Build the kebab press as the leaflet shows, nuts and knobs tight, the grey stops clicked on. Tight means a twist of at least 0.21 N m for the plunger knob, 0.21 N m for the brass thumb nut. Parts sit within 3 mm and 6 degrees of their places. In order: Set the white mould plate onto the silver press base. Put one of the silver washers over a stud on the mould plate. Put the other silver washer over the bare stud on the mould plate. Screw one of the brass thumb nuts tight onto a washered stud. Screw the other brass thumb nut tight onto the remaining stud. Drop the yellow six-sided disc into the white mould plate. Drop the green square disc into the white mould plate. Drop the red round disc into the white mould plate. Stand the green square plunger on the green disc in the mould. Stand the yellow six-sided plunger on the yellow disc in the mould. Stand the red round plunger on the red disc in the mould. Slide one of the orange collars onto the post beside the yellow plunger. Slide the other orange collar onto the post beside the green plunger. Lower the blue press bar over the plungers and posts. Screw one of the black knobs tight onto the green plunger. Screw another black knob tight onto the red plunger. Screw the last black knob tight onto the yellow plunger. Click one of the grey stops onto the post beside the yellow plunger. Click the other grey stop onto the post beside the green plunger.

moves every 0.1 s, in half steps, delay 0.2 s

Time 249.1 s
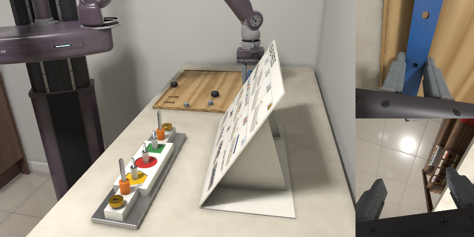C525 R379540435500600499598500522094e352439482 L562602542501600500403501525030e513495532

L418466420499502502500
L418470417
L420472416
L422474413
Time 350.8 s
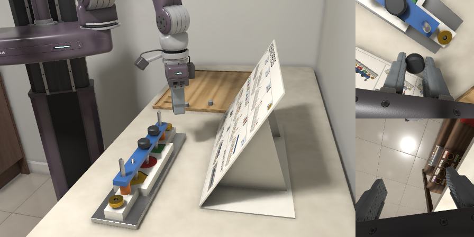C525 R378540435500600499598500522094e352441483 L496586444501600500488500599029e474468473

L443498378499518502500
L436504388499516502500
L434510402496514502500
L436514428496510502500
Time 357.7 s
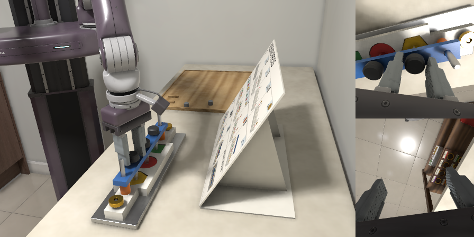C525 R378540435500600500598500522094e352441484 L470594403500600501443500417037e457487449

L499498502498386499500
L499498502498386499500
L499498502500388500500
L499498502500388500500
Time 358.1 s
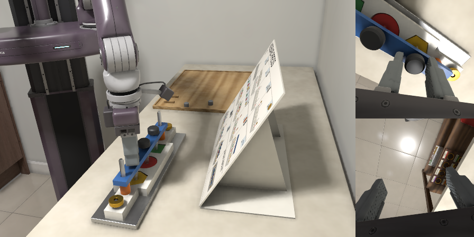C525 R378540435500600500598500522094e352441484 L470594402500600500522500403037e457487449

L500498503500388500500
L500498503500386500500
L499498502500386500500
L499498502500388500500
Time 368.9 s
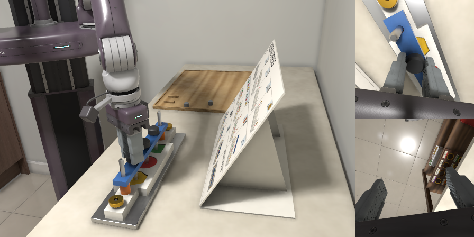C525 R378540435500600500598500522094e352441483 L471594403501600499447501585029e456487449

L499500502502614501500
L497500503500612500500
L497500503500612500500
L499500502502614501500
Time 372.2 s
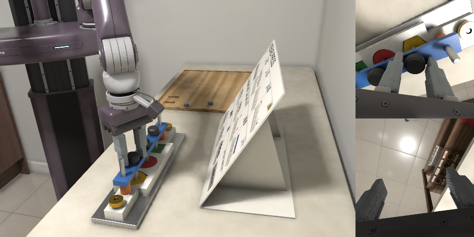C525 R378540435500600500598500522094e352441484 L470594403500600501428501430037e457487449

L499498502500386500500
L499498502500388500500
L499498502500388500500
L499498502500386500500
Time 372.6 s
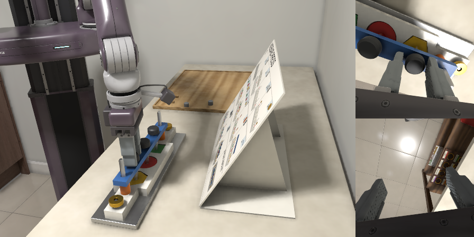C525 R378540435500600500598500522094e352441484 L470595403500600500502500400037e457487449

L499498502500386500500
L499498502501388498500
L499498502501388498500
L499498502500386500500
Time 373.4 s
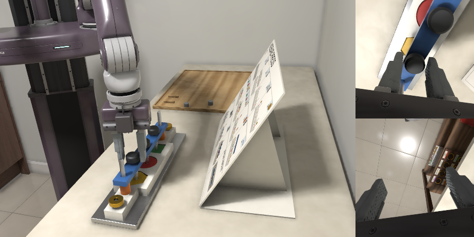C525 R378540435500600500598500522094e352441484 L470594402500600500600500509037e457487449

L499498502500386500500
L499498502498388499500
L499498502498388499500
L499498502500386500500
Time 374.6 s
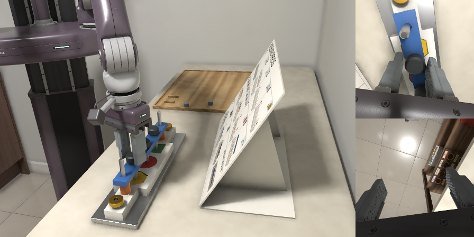C525 R378540435500600500598500522094e352441484 L471594402500600500416500555037e457487449

L499498502501454498500
hold
hold
L499496502500502500463
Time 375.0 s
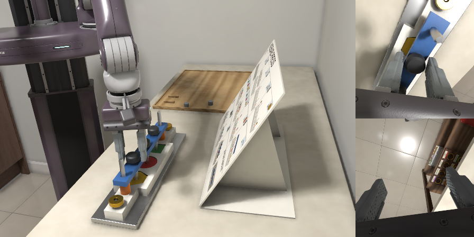C525 R378540435500600500598500522094e352441484 L471594403500600501400500497037e457487449

hold
hold
hold
L499498502499524502500
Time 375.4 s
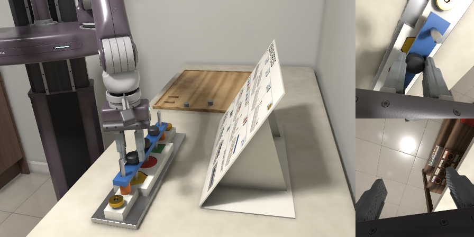C525 R378540435500600500598500522094e352441484 L471594403501600501400501497029e456487449

L499500502499568502500
L499500502499600502500
L499500502500612500500
L499500502500614500500
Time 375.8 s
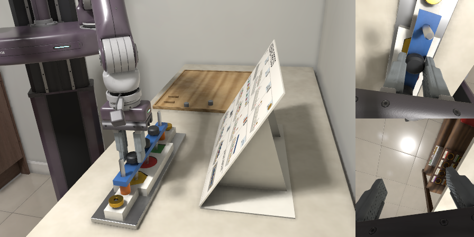C525 R378540435500600499598500522094e352441484 L471594403501600501404500528029e457487449

L499500502499614502500
L499500502500612503500
L499500502502612501500
L499500502500614500500
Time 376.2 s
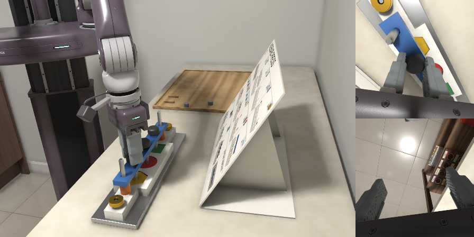C525 R378540435500600500598500522094e352441483 L471594402501600499456501590029e456487449

L499500502500614500500
L499500502502614501500
L499500502502612501500
L499500502502614501500
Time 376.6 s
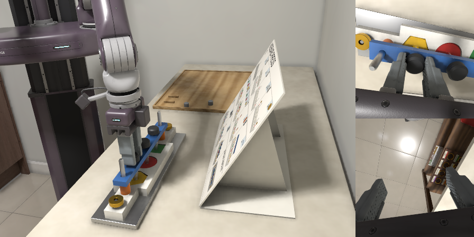C525 R378540435500600500598500522094e352441483 L471595402501600499535501594029e457487449

L497500503500614500500
L499500504500612500500
L500500503500612500500
L500500503502614501500
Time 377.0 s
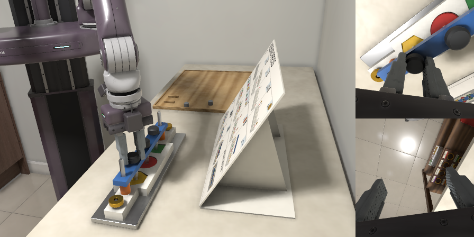C525 R378540435500600500598500522094e352441483 L470595402500600499593501538029e457487449

L499500502500614500500
L497500503500614500500
L500500503500612500500
L500500503500612500500
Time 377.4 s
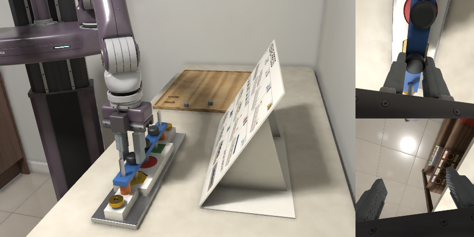C525 R378540435500600500598500522094e352441483 L470595402499600500591501458029e457487449

L500500503500614500500
L500500503500614500500
L500500503500614500500
L500500503500614500500
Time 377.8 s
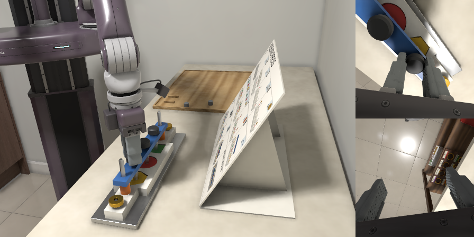C525 R378540435500600500598500522094e352441483 L470595402499600500531501405029e457487449

L499500502500612500500
L499500502500612500500
L500500503500614500500
L500500503499590502500
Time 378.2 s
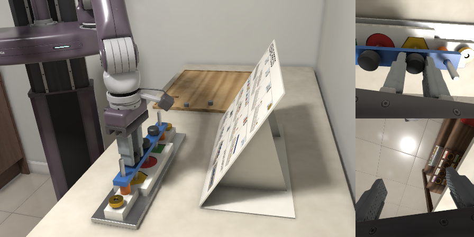C525 R378540435500600500598500522094e352441483 L470595403500600501452501413029e457488449

L500500503500544500500
L499500502500512500500
hold
hold
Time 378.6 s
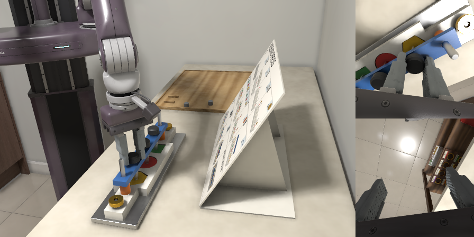C525 R378540435500600500598500522094e352441483 L470595403500600501415501447029e457487449

L499500502500498500510
L499500502500498500508
hold
hold
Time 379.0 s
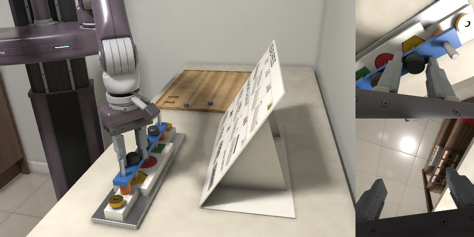C525 R378540435500600500598500522094e352441483 L470595403500600501415501448039e457488449

L500496503500476500500
L500496503500432500500
L499496502498400499500
L499498502498388499500
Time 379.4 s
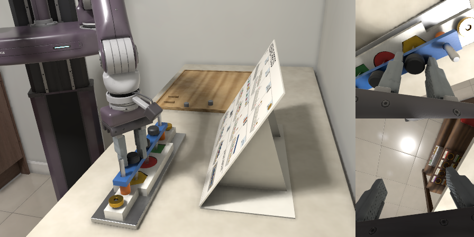C525 R378540435500600500598500522094e352441484 L470595403500600501422501437037e457488449

L499498502500386500500
L499498502500386500500
L499498502501388498500
L497498503501388498500
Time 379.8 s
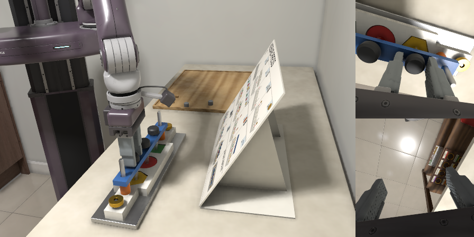C525 R378540435500600500598500522094e352441484 L471595403500600500492500400037e457487449

L499498502500386500500
L499498502500386500500
L500498503500388500500
L499498502500388500500
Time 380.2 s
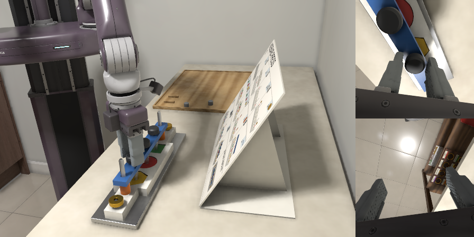C525 R378540435500600500598500522094e352441484 L470595402499600500567501426037e457487449

L499498502500386500500
L499498502500386500500
L500498503500388500500
L500498503501388498500
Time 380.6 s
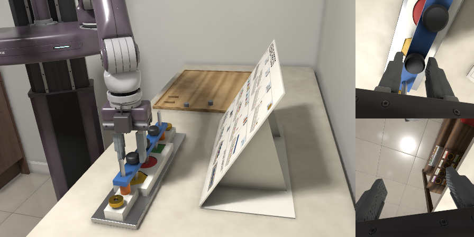C525 R378540435500600500598500522094e352441484 L470595402499600500600501499037e457487449

L499498502501388498500
L499498502498386499500
L499498502498386499500
L499498502500386500500
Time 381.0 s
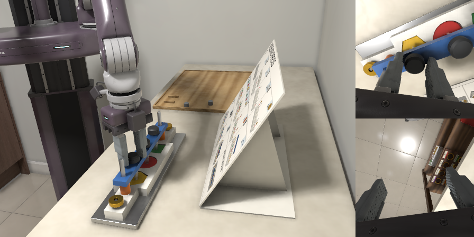C525 R378540435500600500598500522094e352441484 L470595402500600500569500572037e457487449

L499498502500388500500
L500498503500388500500
L499498502500386500500
L499498502498386499500
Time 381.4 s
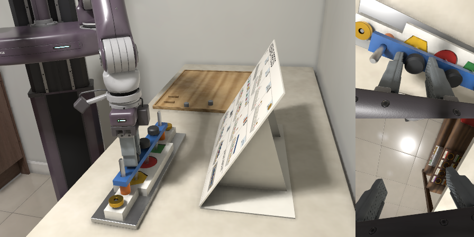C525 R378540435500600500598500522094e352441484 L470595403500600500494500600037e457487449

L499498502500388497500
L500498503500388500500
L499498502500386500500
L500498503500386500500
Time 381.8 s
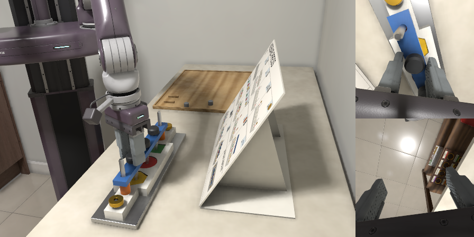C525 R378540435500600500598500522094e352441484 L470595402501600500423501563037e456487449

L499498502501412498500
L499498502500456500500
L499498502498488499500
hold
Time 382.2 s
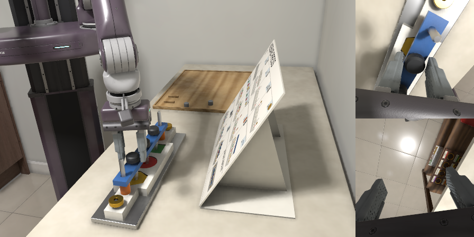C525 R378540435500600500598500522094e352441484 L470595403500600501400500499037e457487449

L500498503500500500463
hold
L499498502
hold
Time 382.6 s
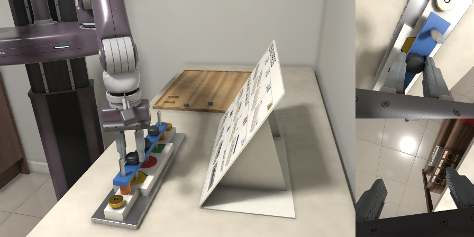C525 R378540435500600500598500522094e352441484 L471595403500600500400500496029e457487449

L499498502500526500500
L499500502500570500500
L499500502500602500500
L499500502500612500500
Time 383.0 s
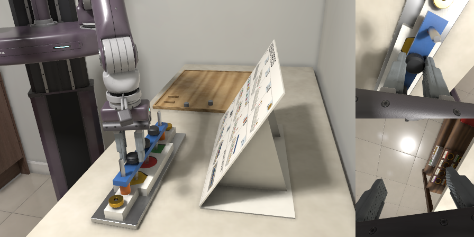C525 R378540435500600500598500522094e352441484 L471595403501600500401501510029e456487449

L499500502500612503500
L499500502500612503500
L499500502500612500500
L499500502500614500500
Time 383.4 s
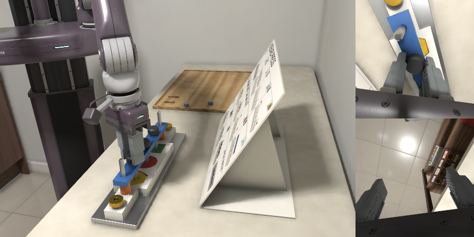C525 R378540435500600500598500522094e352441483 L471595402501600500438501578029e456487449

L499500502502614501500
L499500502502614501500
L499500502500612500500
L500500503500612500500
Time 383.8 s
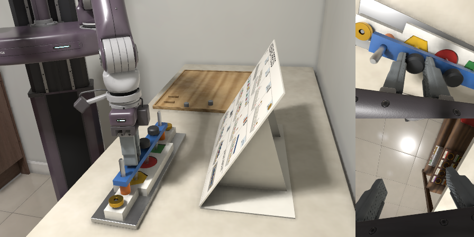C525 R378540435500600500598500522094e352441483 L471595402500600499516501599029e457487449

L500500503500614500500
L499500502500614500500
L499500502500614500500
L499500502500614500500
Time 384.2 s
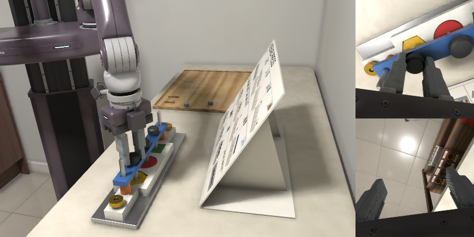C525 R378540435500600500598500522094e352441483 L470595402500600499583501555029e457487449

L499500502500612500500
L499500502500612500500
L500500503500614500500
L500500503500614500500
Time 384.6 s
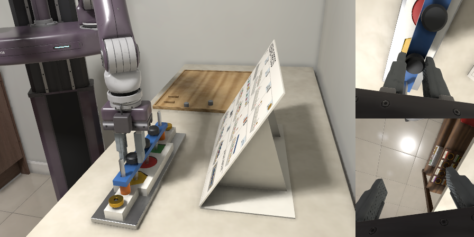C525 R378540435500600499598500522094e352441483 L470595402499600500597501477029e457487449

L499500502500614500500
L499500502500614500500
L500500503500616500500
L500500503500616500500
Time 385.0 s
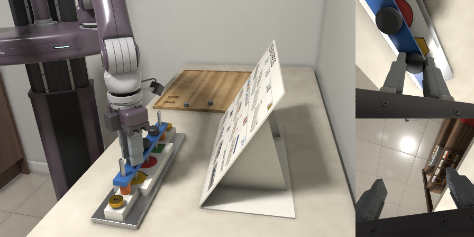C525 R378540435500600500598500522094e352441483 L470595402499600500550501413029e457488449

L499500502500592500500
L497500503500550500500
hold
hold
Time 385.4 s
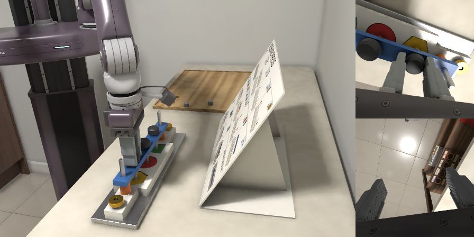C525 R378540435500600500598500522094e352441483 L470595403500600501483501401030e457488449

hold
L499498502500502500510
L499498502500502500508
hold
hold
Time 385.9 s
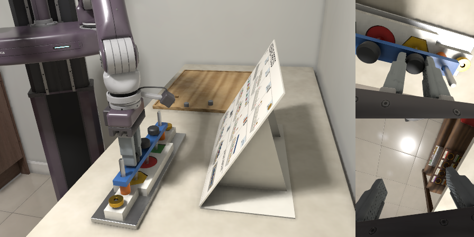C525 R378540435500600500598500522094e352441484 L470595403500600501480501402034e457488449

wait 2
L500488503
L502474504500498500500
L508460515500488500500
L519452533500478500493
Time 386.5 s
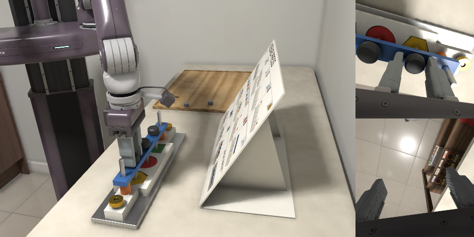C525 R378540435500600500598500522094e352441484 L470594403500600501480501402037e457487449

L531454559500460500500
L538464584500444500500
L540476602500432500500
L540484609500424500500
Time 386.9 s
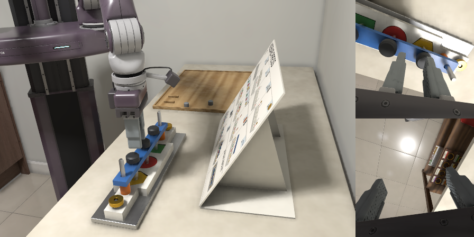C525 R378540435500600500598500522094e352441484 L474586409500600500496500400030e459478454

L537490607503420500500
L534496604503420500500
L531502602503420500500
Re500502500 L529504600501418498500e530478542
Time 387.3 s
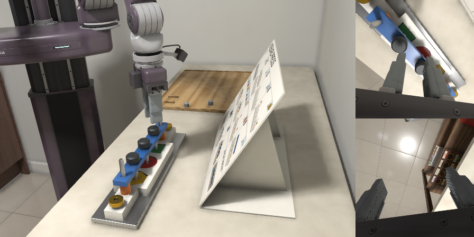C525 R378540435500600500598500522094e352441483 L483582430499600499547500412030e464468466

L528504599501418498500
L526506595501420498500
L523508592503420500500
L523510592503418500500
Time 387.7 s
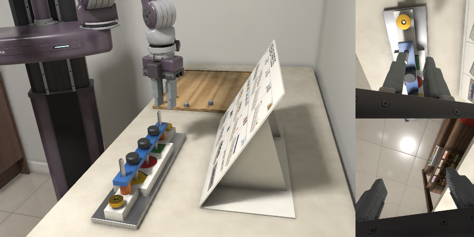C525 R378540434500600500598500522094e352441483 L489583451500600499588500452030e470463476

L523512595501418498500
L522514596501420498500
L522516599501420498500
L523520601503418500500
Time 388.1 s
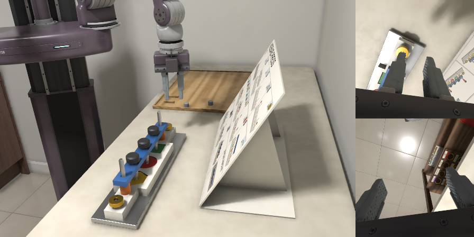C525 R378540435500600500598500522094e352441483 L494585470500600499600500508030e476462485

L522524602503420500500
L521526604501422498500
L518530604501426498500
L514534603500432500500
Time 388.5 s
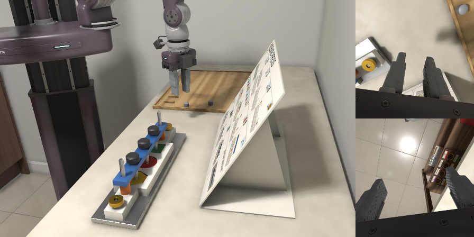C525 R378540435500600500598500522094e352441483 L499590490500600500579500562030e484464497

Re500502500 L510536589500444500500e548532566
Re500504500 L504534571501456498500e549530554
L499528547501470498500e531526538
Re500500500 L497522527501482498500e514522523
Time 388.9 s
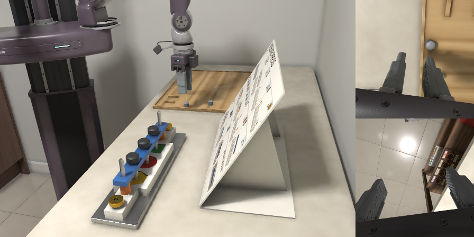C525 R378540435500600500598500522094e352441484 L503597511500600500541500591030e492470512

L495512512500490500500e506514511
Le505504504
hold
hold
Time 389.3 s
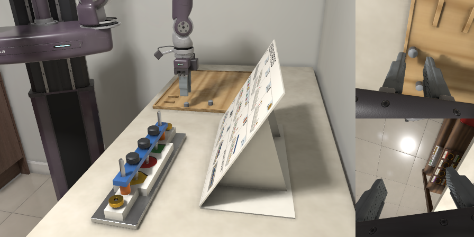C525 R378540435500600499598500522094e352441484 L503601518500600500526500597030e496474518

hold
hold
hold
L497498497
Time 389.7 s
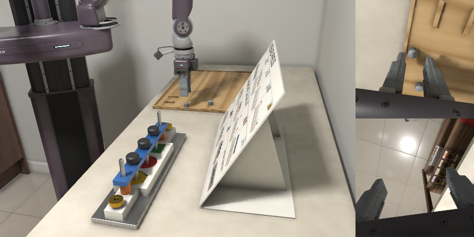C525 R379540435500600499598500522094e352441484 L503602518500600500526500597030e496474518

hold
hold
hold
L497504500
L498510499
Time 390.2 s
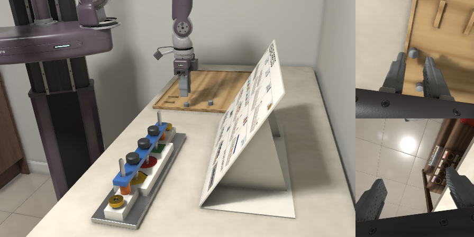C525 R379540435500600499598500522094e352441484 L503602517500600500526500597030e496474517

L500520497500502500500
L500528497
L500530497
L498528499
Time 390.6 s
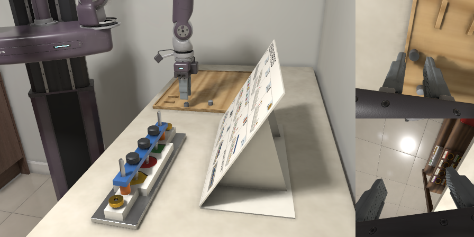C525 R378540435500600499598500522094e352441484 L503605517500600500527500596030e498477517

L497520500
L499510502
L499502502
L497500500
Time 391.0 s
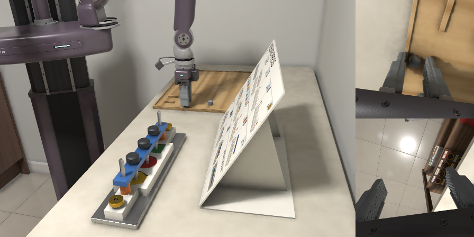C525 R379540435500600499598500522094e352441484 L503610517500600500527500596030e500483517

L497500500500500500470
hold
hold
hold
